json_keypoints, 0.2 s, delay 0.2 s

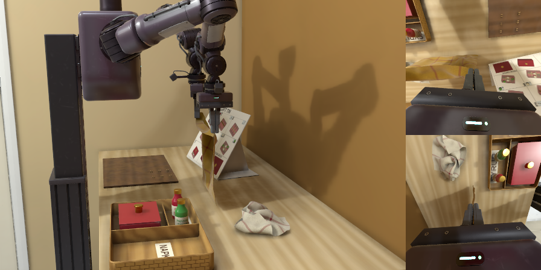R 366 -123 285, 0 0 -100, -100 0 0, 2. L 361 133 295, 0 0 -100, 20 98 0, 2. Base. Camera 5 -1583 573, 21 96 -20, 98 -22 -1
{"right": {"points": [365.7, -123.7, 405.2, 376.5, -123.5, 285.2, 354.6, -123.4, 285.3]}, "left": {"points": [360.6, 132.8, 414.8, 363.2, 143.8, 294.8, 358.9, 122.4, 294.8]}, "base": [0.0, 0.0, 0.000]}

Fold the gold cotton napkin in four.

{"right": {"points": [371.1, -120.3, 371.7, 382.7, -120.0, 251.7, 359.3, -119.9, 251.8]}, "left": {"points": [361.6, 136.5, 386.0, 364.3, 148.2, 266.0, 359.6, 125.4, 265.9]}, "base": [-0.1, 0.0, 0.000]}
